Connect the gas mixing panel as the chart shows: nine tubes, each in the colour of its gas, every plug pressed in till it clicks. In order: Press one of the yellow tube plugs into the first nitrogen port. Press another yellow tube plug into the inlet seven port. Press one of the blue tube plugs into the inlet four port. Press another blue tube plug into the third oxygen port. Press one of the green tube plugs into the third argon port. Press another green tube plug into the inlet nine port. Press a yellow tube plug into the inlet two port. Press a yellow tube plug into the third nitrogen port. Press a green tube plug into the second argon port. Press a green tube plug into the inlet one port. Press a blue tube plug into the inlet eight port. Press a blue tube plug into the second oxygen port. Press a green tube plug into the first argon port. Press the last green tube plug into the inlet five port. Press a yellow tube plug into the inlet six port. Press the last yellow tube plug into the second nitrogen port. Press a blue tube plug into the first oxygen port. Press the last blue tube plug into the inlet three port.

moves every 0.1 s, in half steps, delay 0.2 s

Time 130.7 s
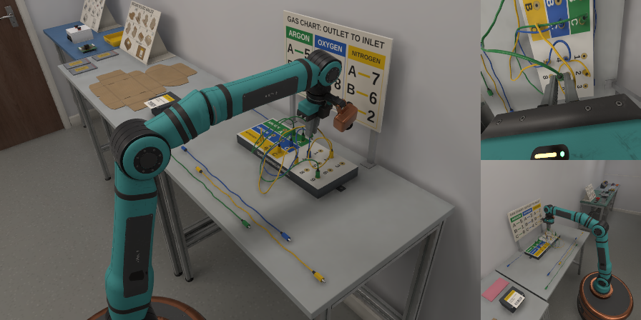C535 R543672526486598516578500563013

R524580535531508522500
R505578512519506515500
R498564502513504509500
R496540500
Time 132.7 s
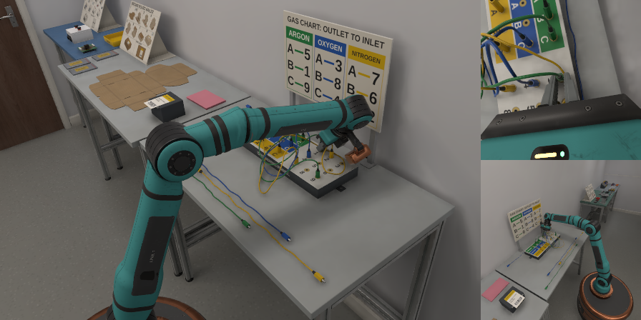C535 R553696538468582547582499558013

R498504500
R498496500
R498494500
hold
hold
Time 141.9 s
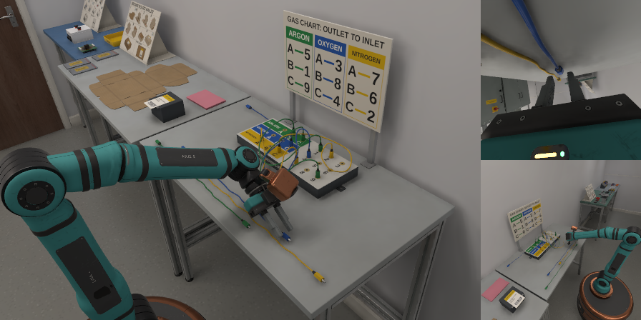C535 R514705447547557433582500558026

hold
R498500498500500500474
hold
hold
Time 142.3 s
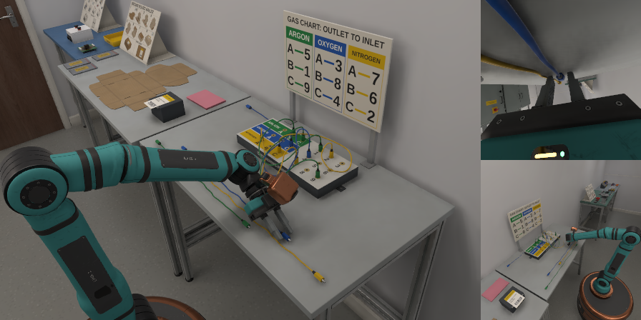C535 R514707447548557433582500558026

R500498500
hold
hold
hold
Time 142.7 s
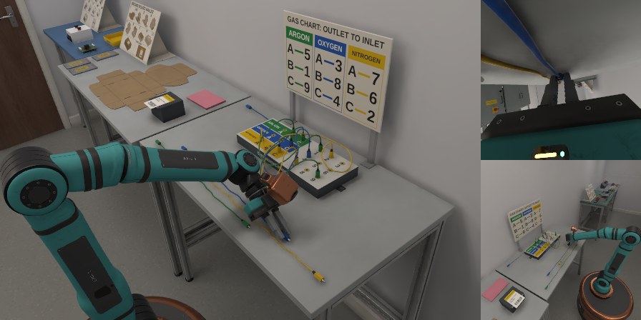C535 R514707447547557433582500558013

R498468498504500502500
R500436500508500506500
R500406508515500509500
R507396520521500515500
R517400547531500522500
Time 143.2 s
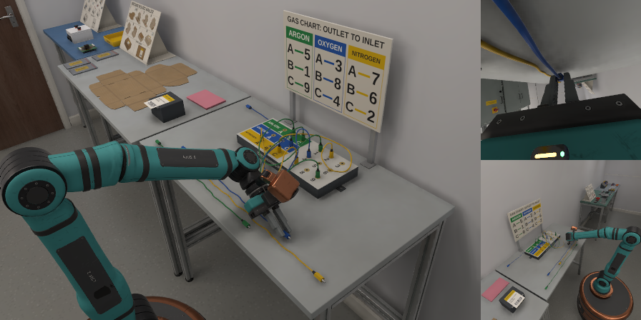C535 R514703447547559434582500558013

R526408573542500530500
R533422594550500535500
R538430604554500539500
R538440608556500539500
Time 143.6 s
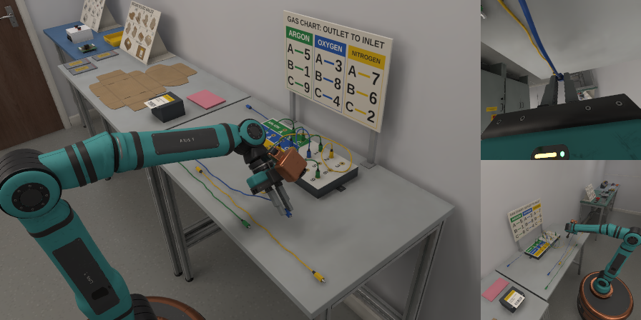C535 R517687453539574445582500558013

R538446610556500539500
R538456610556500539500
R538466610556500541500
R538478610558500541500
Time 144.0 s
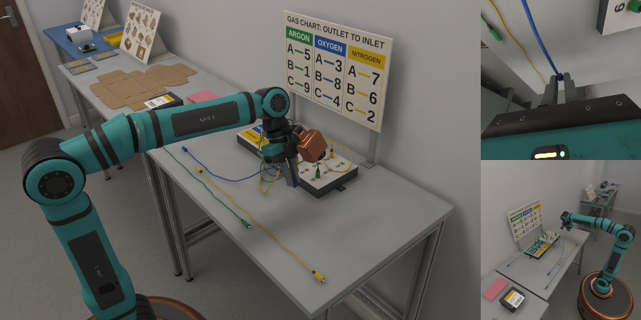C535 R523677471520593471582500557013

R538486610558500541500
R536494610558500541500
R536502610556500541500
R534522604556500539500
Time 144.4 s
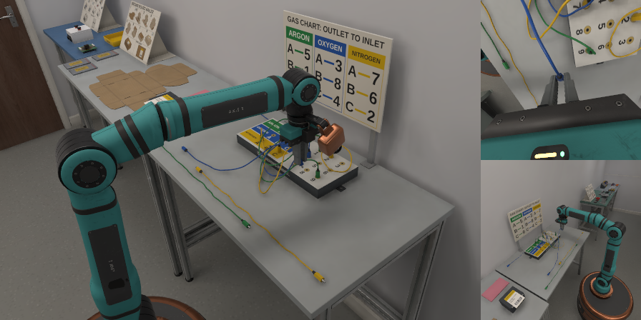C535 R530673489498600502582500558013

R529544590554500537500
R520568563544502530500
R510582535531502522500
R501578514519502515500
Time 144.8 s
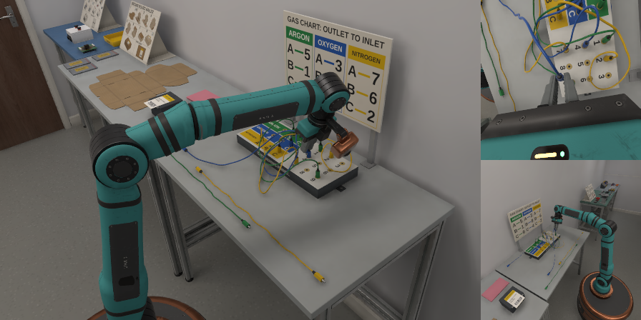C535 R536675507476591533581500558013

R498564504513500509500
R496540500
hold
hold
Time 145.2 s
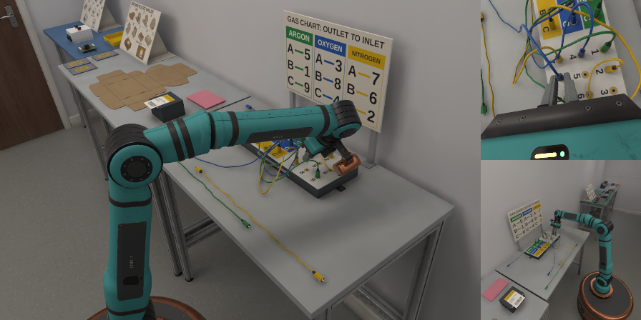C535 R537688511467582546582500558013

hold
hold
R500508500
R500518500
R500524500
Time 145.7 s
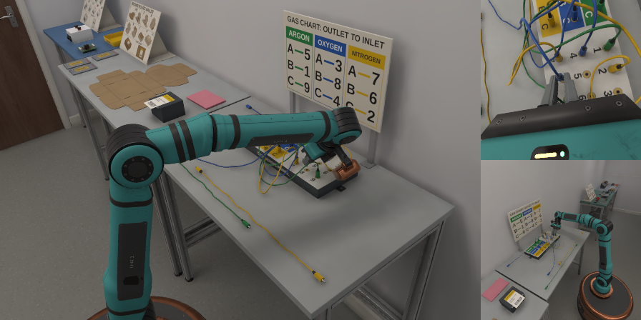C535 R537690511467582547582500558013

R498524500
R498522500
R498522500
R498522500
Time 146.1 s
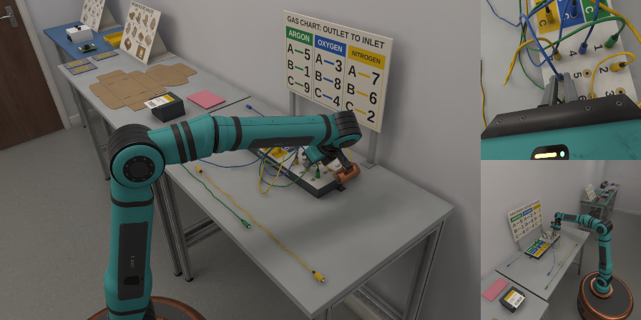C535 R538694511467582547582500558013

R498524500
R498522500
hold
hold
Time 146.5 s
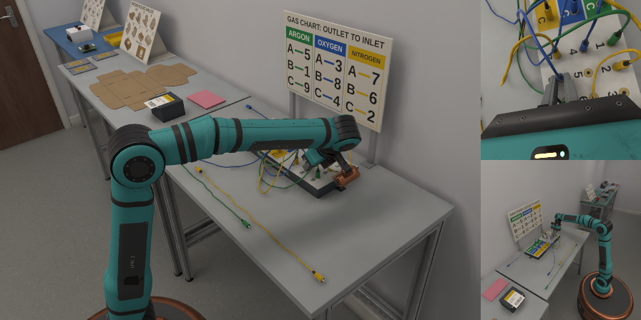C535 R537696511467581548582499558013

R498504500
R498496500
R498494500
hold
hold
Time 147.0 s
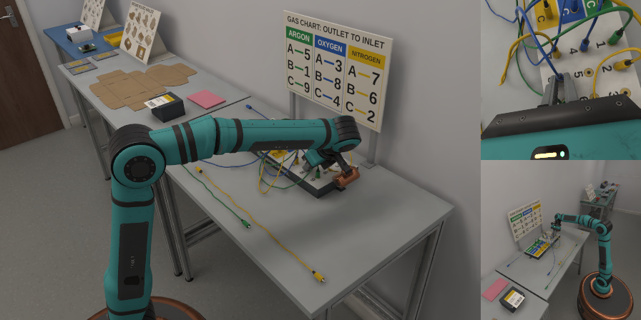C535 R537697511466581547582500558013

R498494500500500500513
hold
hold
hold
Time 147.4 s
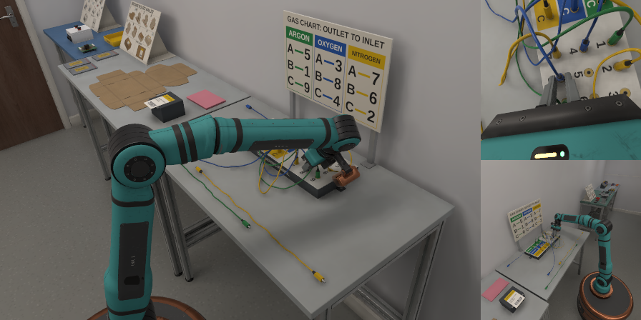C535 R537696511467582547582500558026

R500494500
R500470500498494498500
R498440500496488496500
R494410500492478492500
R486398505489470489500
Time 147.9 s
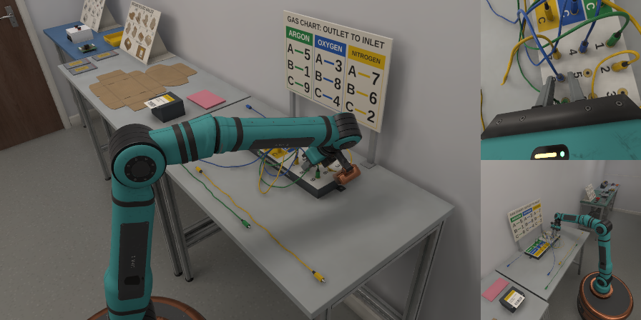C535 R538694512466582546581500559026

R465406516485452483500
R440424531481438477500
R416452545480426471500
R401472552480420467500
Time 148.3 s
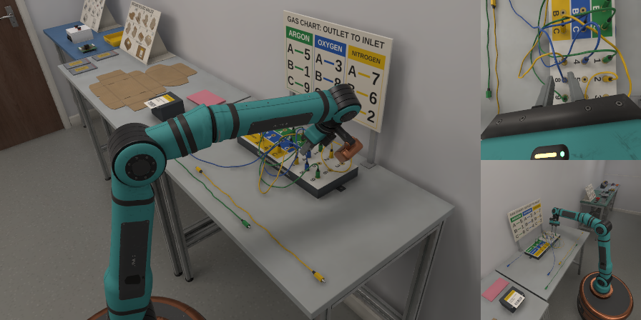C535 R535679513464587533567499574026

R393486554484416465500
R391492556488416463500
R393494556494416462500
R393494556500416460500
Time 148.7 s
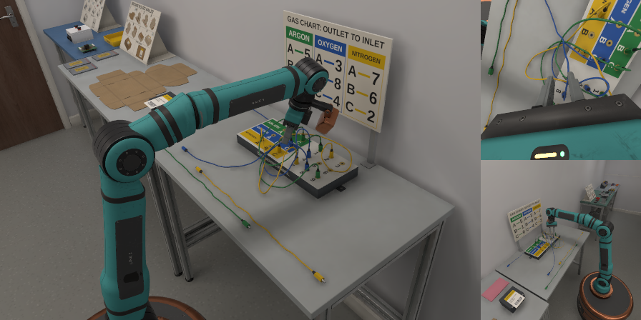C535 R519674521473596508527500596026

R391496556506416460500
R391498556510416461500
R391500558514416463500
R391504558518416465500
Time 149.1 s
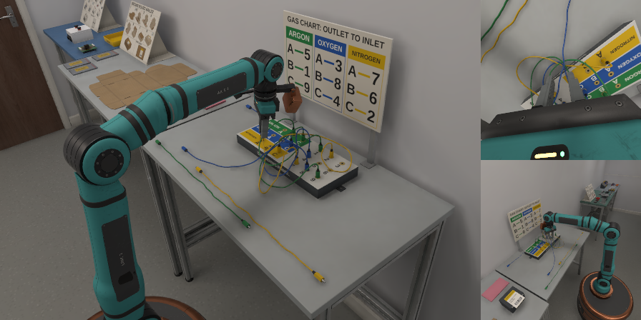C535 R502674531494600499478500598026

R389506558524418467500
R387508557528418470500
R387512557533418474500
R387514557535416478500
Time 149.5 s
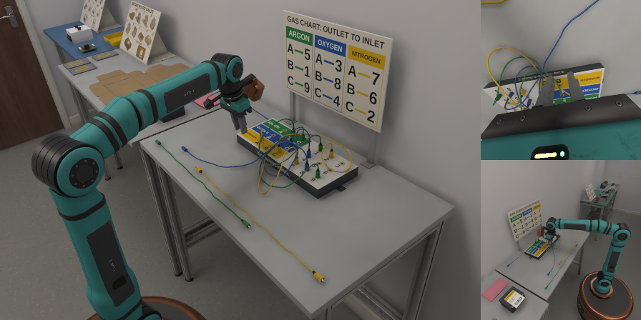C535 R484675542513599510435501576026

R387518557539416482500
R387520557541416486500
R387522555542416492500
R387522555542416498500
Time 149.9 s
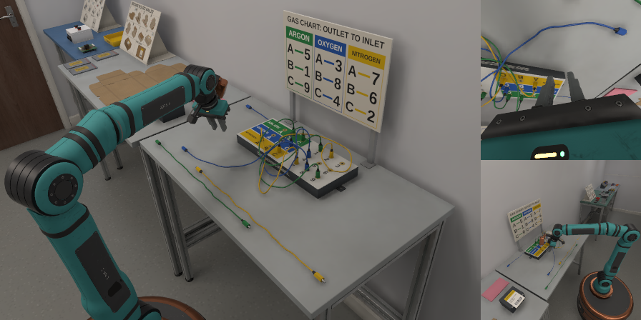C535 R465678551515592535407501536026

R387524555542416504500
R387524553543418508500
R389526550541418512500
R397530548539418516500
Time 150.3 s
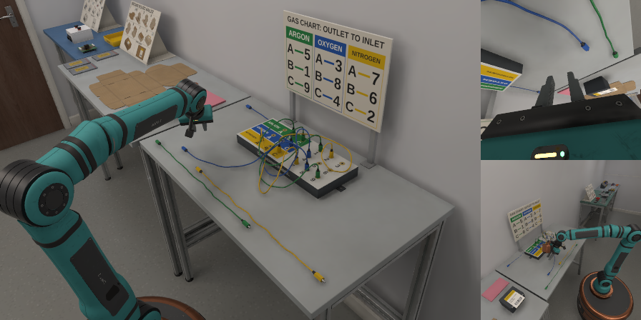C535 R446682561493581558401500488026

R422544536535422520500
R451556521531430522500
R476554509523446521500
R492542502517462515500
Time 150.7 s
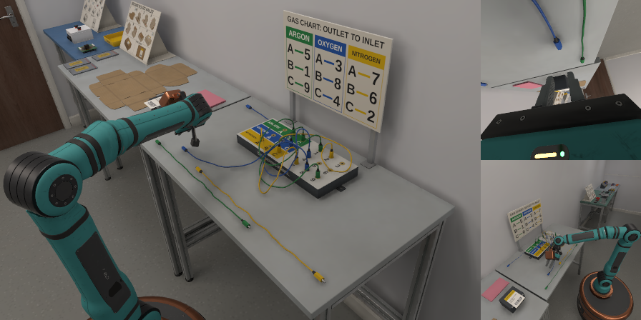C535 R430689568460567562416501445026

R498524498509478510500
hold
hold
hold
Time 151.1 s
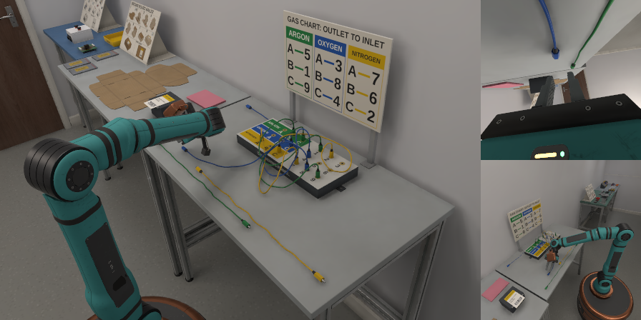C535 R428696569442558557430501428026

hold
R500516500
R500534500
R500548500
R500548500
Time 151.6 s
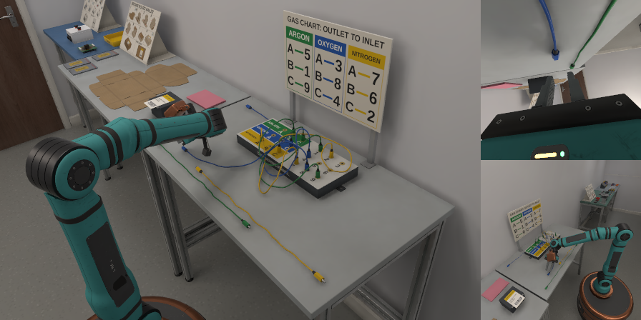C535 R428696569441558557431500428026

R500542498
R500532498
R500518498
hold
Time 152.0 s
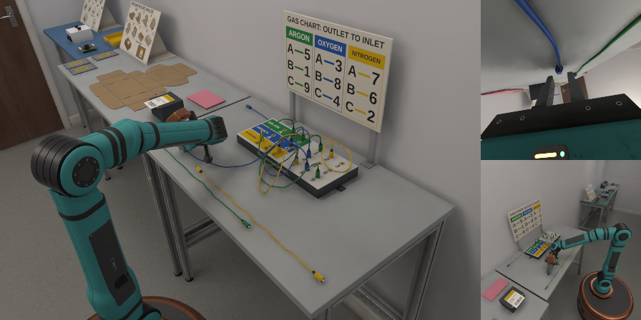C535 R428705569441557557431500428026

hold
R500498496500500500474
hold
hold
